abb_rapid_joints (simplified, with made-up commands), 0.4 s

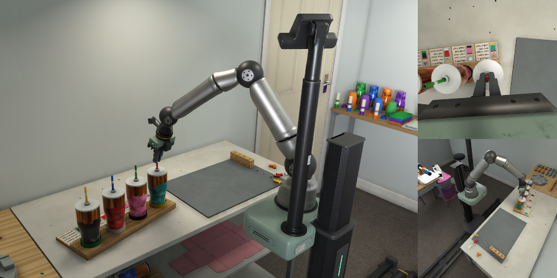R joints -19 30 16 99 -26 36 40, 564 283 247, 33 6 -94, 17 -99 0, 7. Torso joints 586. Base. Camera -760 1164 986, 69 -61 -38, -66 -76 2
MoveAbsJ [-18.9,30.1,15.9,98.8,-25.8,36.3,40.5], v10, fine, tool0;
g_MoveTo 7.0;
Set_torso [586.1];
Set_base [0.0,0.0,0.0];

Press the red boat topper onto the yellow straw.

g_MoveTo 25.9;
